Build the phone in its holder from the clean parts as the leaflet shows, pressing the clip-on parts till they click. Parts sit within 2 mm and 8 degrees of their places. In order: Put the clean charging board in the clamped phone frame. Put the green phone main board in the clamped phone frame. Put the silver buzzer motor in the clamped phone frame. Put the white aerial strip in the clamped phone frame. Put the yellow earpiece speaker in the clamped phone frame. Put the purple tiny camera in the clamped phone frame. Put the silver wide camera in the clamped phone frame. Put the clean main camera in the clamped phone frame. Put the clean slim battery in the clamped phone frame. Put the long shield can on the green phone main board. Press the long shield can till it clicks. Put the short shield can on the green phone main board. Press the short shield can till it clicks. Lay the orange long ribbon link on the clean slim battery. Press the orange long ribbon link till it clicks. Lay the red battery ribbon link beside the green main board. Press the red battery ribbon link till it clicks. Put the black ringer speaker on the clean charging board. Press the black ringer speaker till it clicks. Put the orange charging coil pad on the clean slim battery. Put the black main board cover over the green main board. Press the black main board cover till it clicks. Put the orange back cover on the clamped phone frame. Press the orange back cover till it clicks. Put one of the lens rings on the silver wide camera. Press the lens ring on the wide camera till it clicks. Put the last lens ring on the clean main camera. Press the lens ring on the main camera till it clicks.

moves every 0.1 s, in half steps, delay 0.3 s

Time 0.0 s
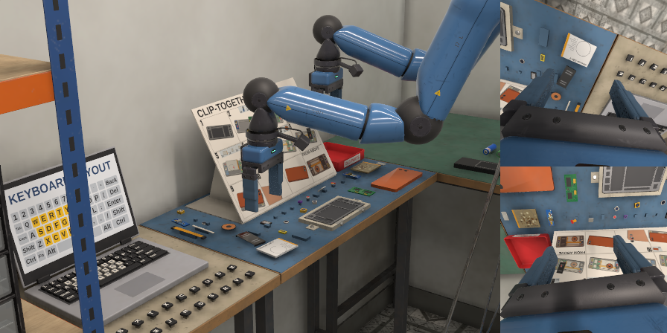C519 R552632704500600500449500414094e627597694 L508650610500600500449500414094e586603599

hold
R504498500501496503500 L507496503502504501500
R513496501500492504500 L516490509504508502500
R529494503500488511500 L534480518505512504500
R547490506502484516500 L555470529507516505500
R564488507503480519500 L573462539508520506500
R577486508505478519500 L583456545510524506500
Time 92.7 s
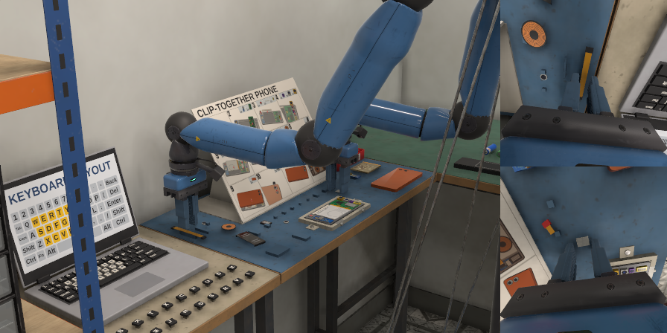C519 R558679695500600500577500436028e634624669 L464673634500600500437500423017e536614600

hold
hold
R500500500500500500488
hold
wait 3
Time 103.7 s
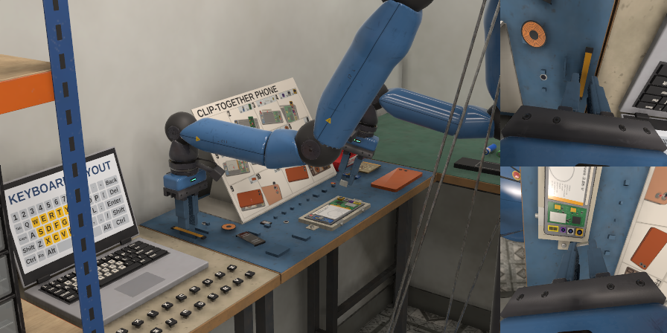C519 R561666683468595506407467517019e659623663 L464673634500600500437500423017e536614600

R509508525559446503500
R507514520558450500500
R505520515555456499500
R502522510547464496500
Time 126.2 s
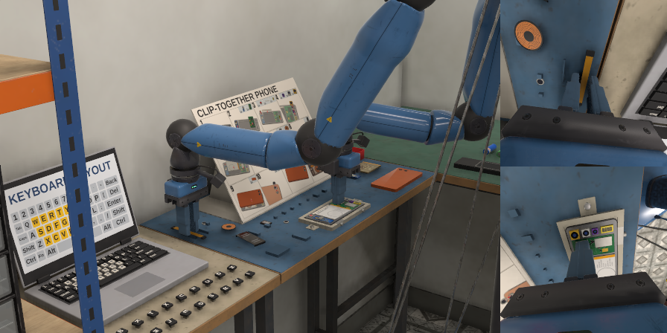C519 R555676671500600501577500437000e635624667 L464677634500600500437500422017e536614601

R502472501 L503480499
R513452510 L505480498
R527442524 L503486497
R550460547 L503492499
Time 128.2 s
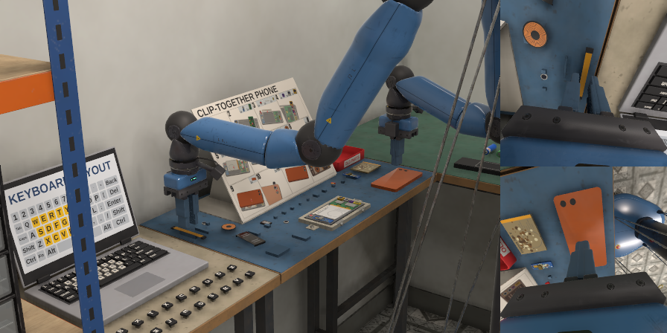C519 R601668716500600500578500437000e651623656 L464672634500600500437500422017e537614600

L499510502
L497516501
L498520499
L498518499
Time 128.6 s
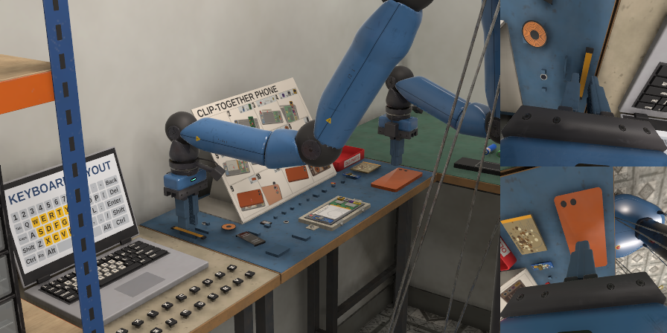C519 R601668716500600500578500437000e651623656 L464673634500600500437500422017e536614600

L500512500
hold
hold
hold
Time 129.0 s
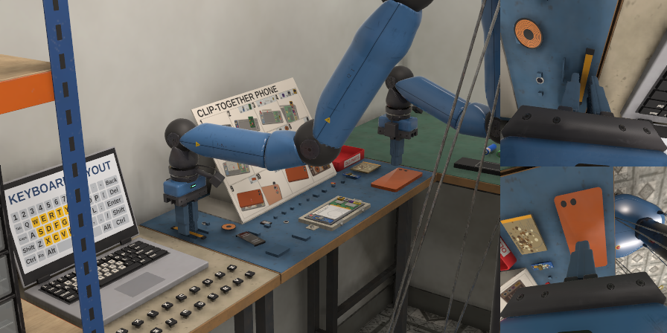C519 R600668716500600500578500437000e651623656 L464677634500600500437500422017e536614601

hold
hold
L501500498
hold
hold
hold
L500500500500500500491
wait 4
L500500500500500500497
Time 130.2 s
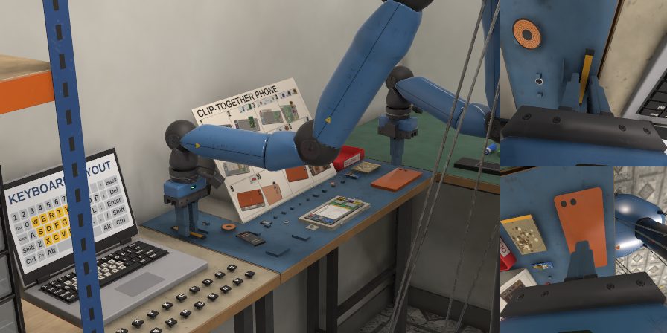C519 R600668716500600500578500437000e651623656 L464678634500600500437500422017e536614600

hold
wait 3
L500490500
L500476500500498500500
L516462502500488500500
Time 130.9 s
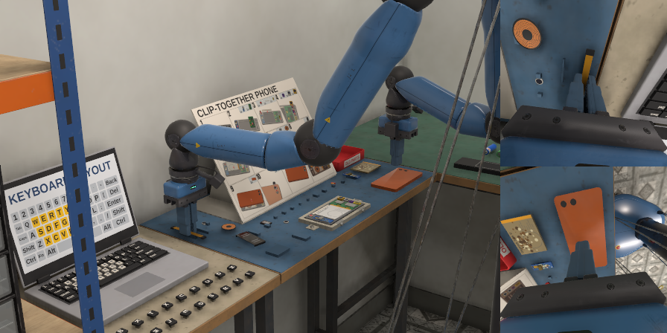C519 R601668716500600500578500437000e651623656 L464678634500600500437500422009e536614601

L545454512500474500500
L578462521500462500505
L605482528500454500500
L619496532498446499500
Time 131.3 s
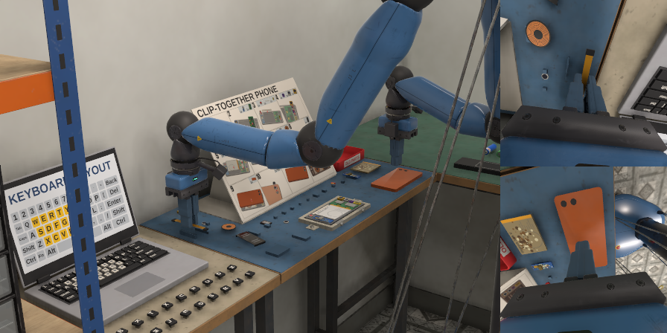C519 R600668716500600500578500437000e651623656 L468670635500600500445500416010e540616600

L621500533500440500500
L621502533501436498500
L621502533501432498500
L620502534500430500500
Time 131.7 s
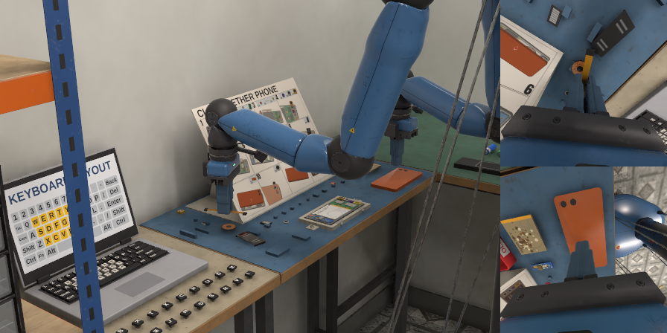C519 R601668716500600500578500437000e651623656 L492668642499600500482499402009e556622596

L621502533500432500500
L621500533503436499500
L620500534503438499500
L614506532501444498500
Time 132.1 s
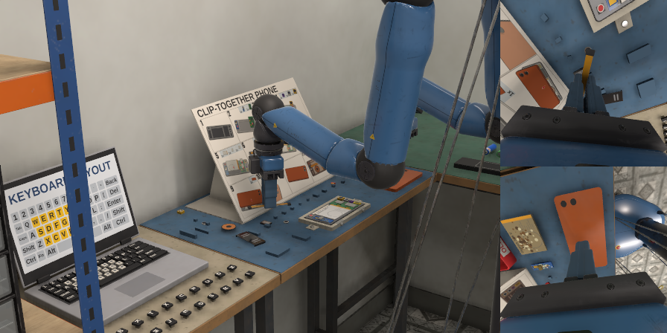C519 R600668716500600500578500437000e651623656 L518668649499600499532500405009e569624589

L605516528501450498500
L578526521501460498500
L538532512501474498500
L512530503501486498500
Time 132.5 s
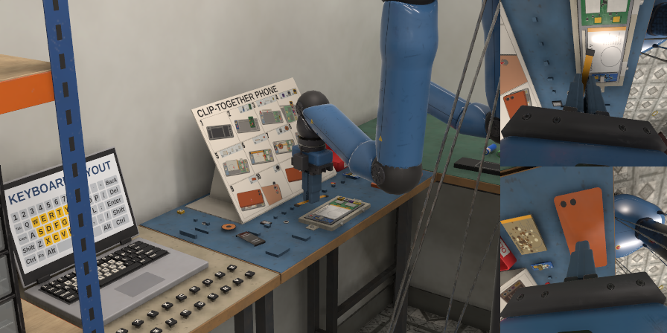C519 R601668716500600500578500437000e651623656 L543669656499600500569500427009e574625584

L502518501
L500508500
L500504500
L502504501
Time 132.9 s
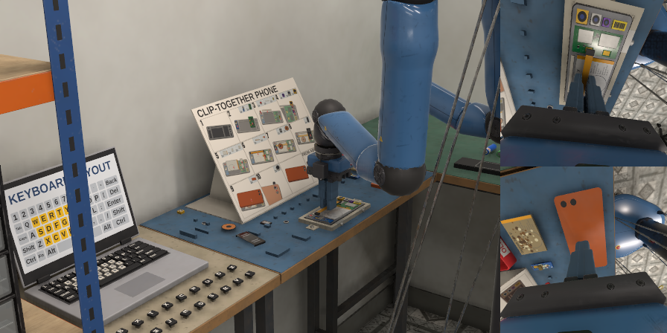C519 R600668716500600500578500437000e651623656 L548675658500600500577500437009e574625583

hold
L500500500
hold
hold
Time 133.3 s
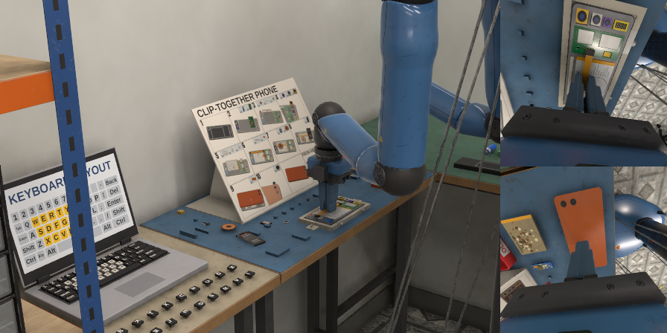C519 R601668716500600500578500437000e651623656 L548676658500600500577500437009e574625583

L500500500500498500500
hold
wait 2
L500502500
hold
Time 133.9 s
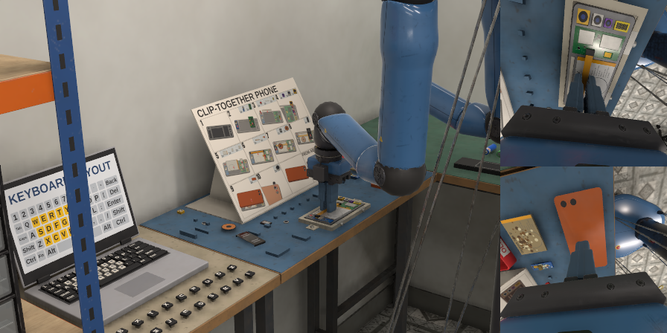C519 R601668716500600500578500437000e651623656 L548676658500600500578500437009e574625583

L500502500
hold
L500502500
hold
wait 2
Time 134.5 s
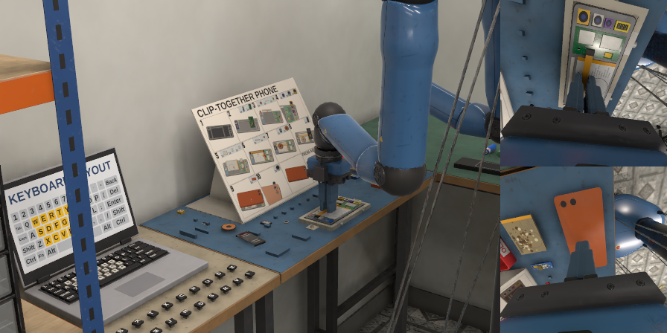C519 R601668716500600500578500437000e651623656 L548676658499600500578500437009e574625583

L500502500500500500510
L500502500500500500504
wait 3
L503498499
L500494500
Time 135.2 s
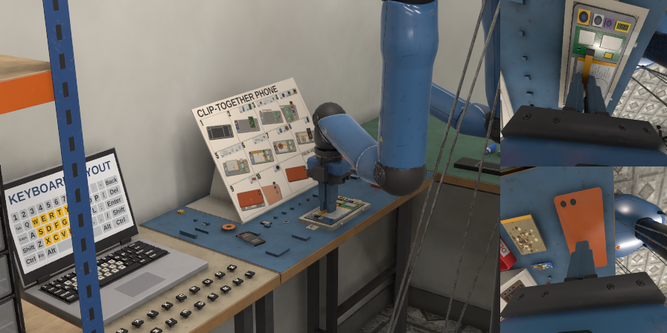C519 R601668716500600500578500437000e651623656 L548676658499600500578501437019e574625583

L500492500
L499492502
hold
hold
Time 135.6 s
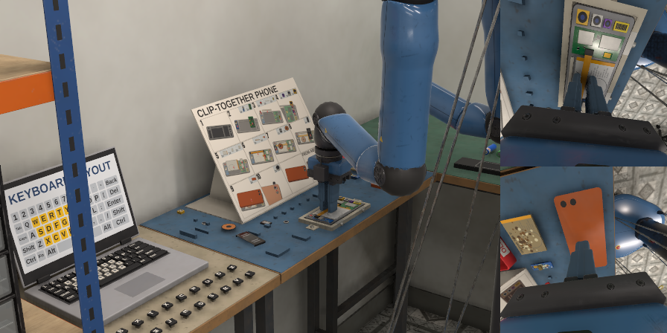C519 R601668716500600500578500437000e651623656 L548675658500600500578500437013e574625583

L500500500500498500487
hold
hold
hold
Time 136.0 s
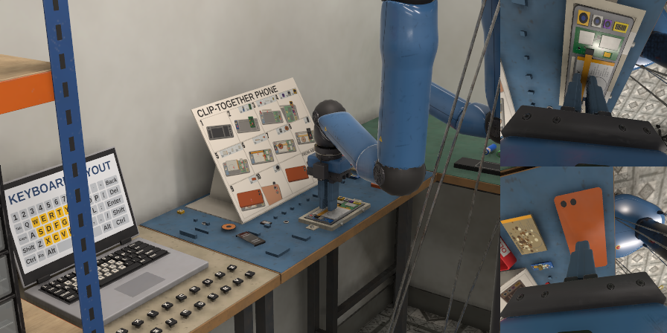C519 R601668716500600500578500437000e651623656 L548675658500600500578500437013e574625583

hold
hold
hold
hold
hold
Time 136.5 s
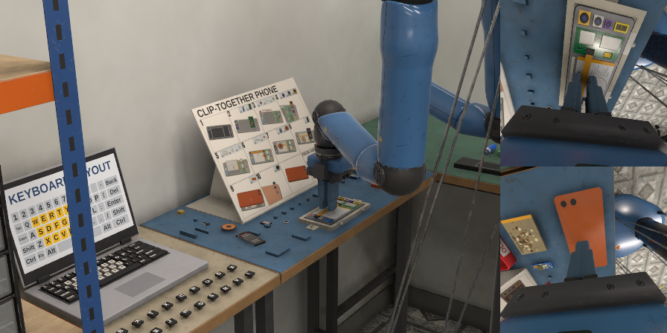C519 R601668716500600500578500437000e651623656 L548675658500600500578500438002e574625583

L501502498
L500506496
L499510497
L500510500
L500514500
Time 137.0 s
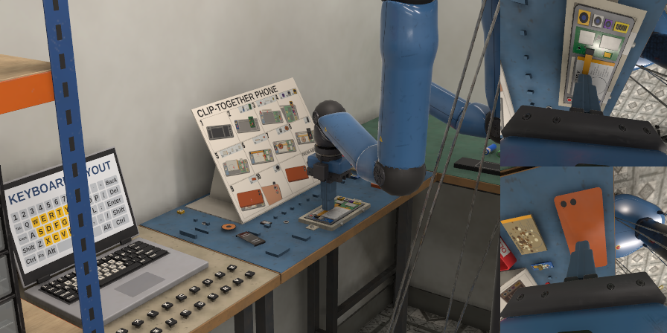C519 R601668716500600500578500437000e651623656 L548675658500600500578500438000e575625583

L500518500
L500524500
L500528500
hold
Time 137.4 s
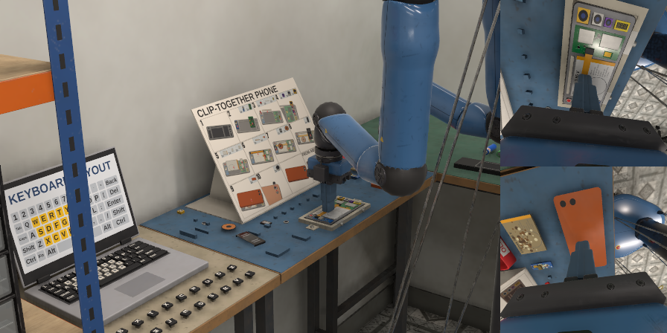C519 R601668715500600500578500437000e651623656 L548676658499600501578501438000e575624583

hold
hold
hold
hold
L500514500
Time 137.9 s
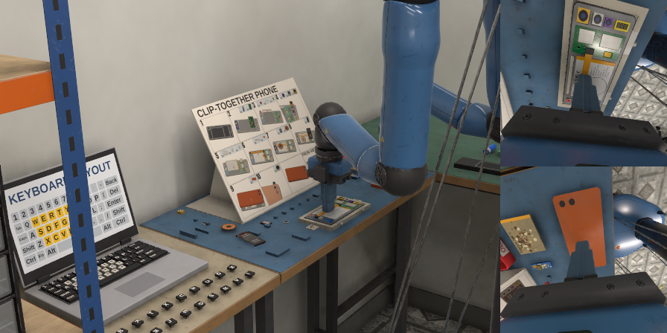C519 R601668715500600500578500437000e651623656 L548676658499600501578501438000e575624583

L500500500
L499486502502500496500
L501472507506500496519
L507458529512496496500
L512456555516492493500
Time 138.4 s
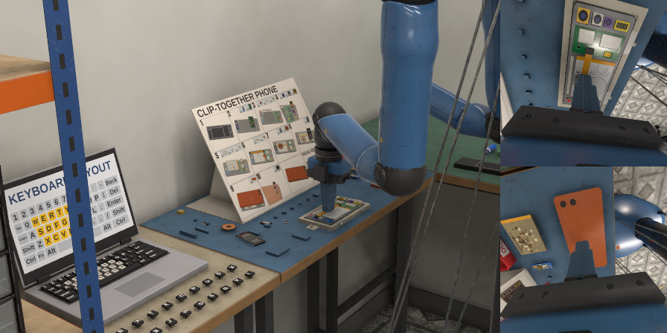C519 R601668716500600500577500437000e651624656 L548675658500600500578500438000e575625583

L517470585519490491500
L520490610522488488500
L522498619523486486500
L520498619523484486500
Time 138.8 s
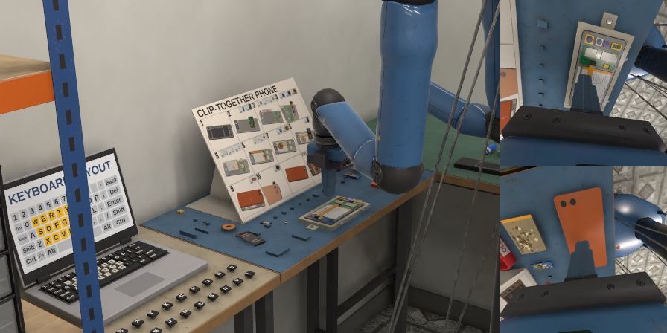C519 R601667715500600500578500437000e651623656 L550667669505599512581503442008e573624588

L521498617523484486500
L522502613523486486500
L521514602521488487500
L516528582516490487500
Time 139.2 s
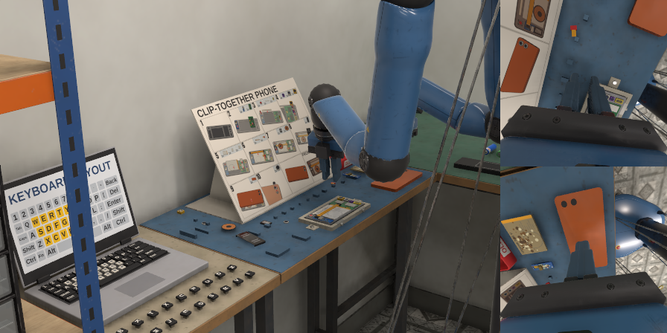C519 R600668716500600500578500437000e651623656 L555666695513595529588503452019e569622602

L508534549513492490500
L501532518509494493500
L500520500505498498500
hold
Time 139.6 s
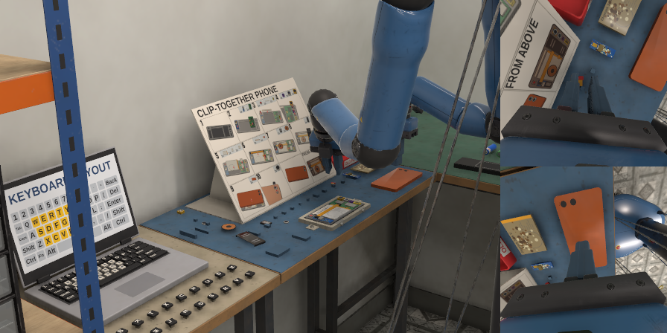C519 R601668716500600500578500437000e651623656 L558670712518590540591500459019e567620610

hold
hold
L497504501500492500497
L496508505501484498500
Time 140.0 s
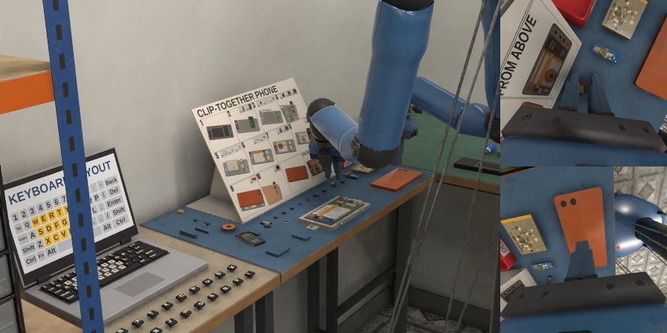C519 R600668715500600500578500437000e651623656 L558674713519588544592500460019e567620610

L498512504501484498500
L501516503500486500500
L502514505
L502510505
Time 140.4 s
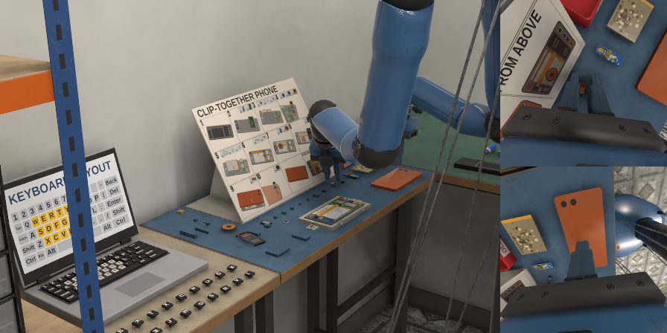C519 R600668716500600500578500437000e651623656 L557675714516588545595499468019e568620610

hold
hold
hold
hold
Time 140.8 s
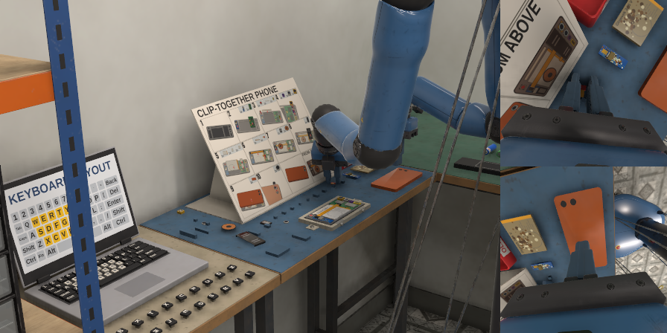C519 R601668716500600500578500437000e651623656 L558678715514588546596500472016e568620610

L500500500500500500493
hold
hold
hold
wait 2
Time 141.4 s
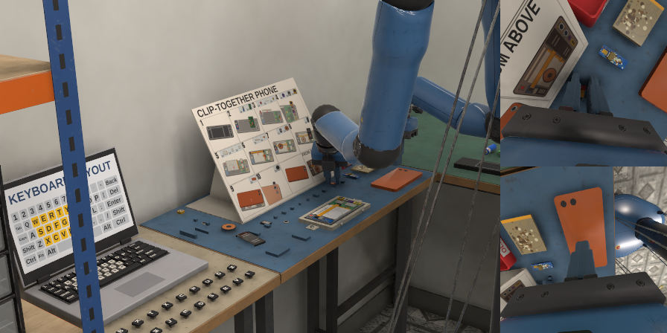C519 R601668716500600500578500437000e651623656 L558678715514588546596500471011e568620610

L501498498500500500497
hold
L500500500
hold
L500496500
L500490500
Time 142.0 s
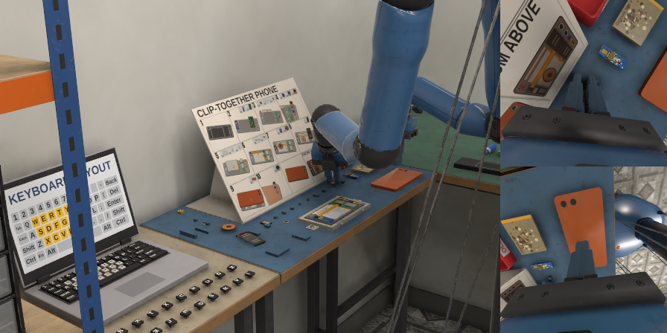C519 R601668716500600500578500437000e651623656 L558678715514588546596500471011e568620610

L500478500
L500464500500504500500
L504456486500508500500
L504454465500510500500
L506464440500514500500
